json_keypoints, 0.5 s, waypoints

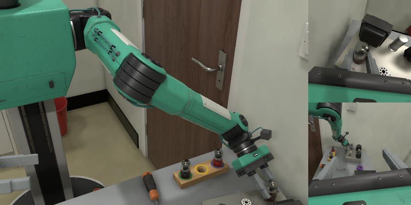R 582 -32 346, 20 98 -7, 92 -16 36, 110. L 648 557 78, 80 12 -58, 14 -99 0, 30. Camera 1080 0 768, -77 35 -53, 42 91 -1
{"right": {"points": [558.2, -149.7, 354.9, 522.4, -22.0, 322.7, 641.8, -42.9, 369.7]}, "left": {"points": [552.1, 542.9, 148.3, 652.0, 532.0, 78.2, 644.9, 581.7, 78.3]}}

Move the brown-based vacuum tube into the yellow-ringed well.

{"right": {"points": [555.8, -152.1, 355.8, 520.2, -24.3, 323.7, 639.4, -45.3, 371.0]}, "left": {"points": [549.7, 542.2, 180.0, 650.1, 536.5, 111.5, 644.3, 576.3, 111.6]}}
